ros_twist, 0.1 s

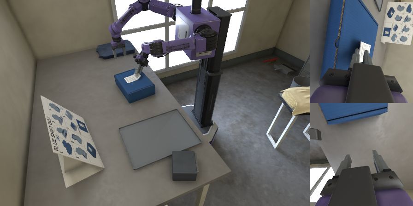R 561 -217 172, 0 0 -100, 97 26 0, 67. L 463 -16 114, 51 62 -59, 65 17 74, 15. Base. Camera 593 1207 894, -15 -73 -66, -97 24 -5

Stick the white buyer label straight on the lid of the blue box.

right_twist: {linear: {x: 0.000, y: 0.000, z: 0.000}, angular: {x: 0.00, y: 0.00, z: 0.00}}
right_gripper: {position: 0.067}
left_twist: {linear: {x: 0.000, y: 0.000, z: 0.000}, angular: {x: 0.00, y: 0.00, z: 0.00}}
left_gripper: {position: 0.021}
cmd_vel: {linear: {x: 0.000, y: 0.000}, angular: {z: 0.00}}
